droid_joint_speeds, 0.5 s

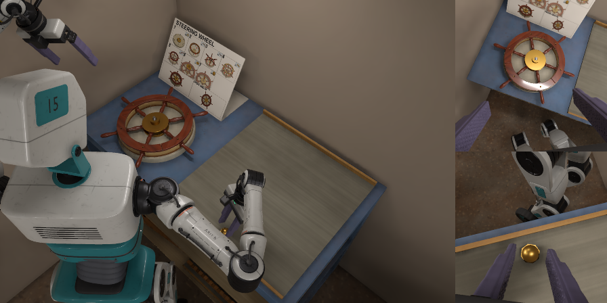R joints 91 136 -101 134 -79 93 -118, 100 -416 61, -15 32 -94, 90 43 0, 47. L joints 142 19 -85 67 -55 105 -131, 417 51 529, 27 -25 -93, -23 -95 19, 128. Torso joints 364. Base. Camera -511 -426 1311, 60 1 -80, 2 -100 0

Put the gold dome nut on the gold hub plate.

[0.03, -0.04, -0.26, -0.05, -0.17, -0.16, -0.03, 0.63, 0.00, 0.00, 0.00, 0.00, 0.00, 0.00, 0.00, 0.00, -0.001, 0.000, 0.000, 0.000]
